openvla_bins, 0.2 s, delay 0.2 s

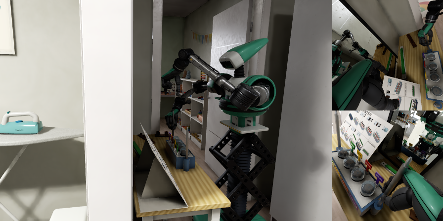R 50 118 1589, 8 99 -11, -76 -1 -65, 3, tips 17 38 124, 24 56 125, 6 58 125, -10 43 56, -22 42 51. L 28 -92 1209, -2 98 18, 69 14 -71, 48, tips 15 -4 124, 15 -90 125, 6 -44 74, -10 -41 66, -22 -40 60. Base. Camera 549, 3 -98 -18

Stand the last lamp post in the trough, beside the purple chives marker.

128 134 129 128 128 128 0 128 128 128 128 128 128 128 128 128 128 128 128 128 128 128 128 128 128 128 128 128 128 128 128 128 128 128 128 128 128 128 128 128 128 128 128 128 128 128 128
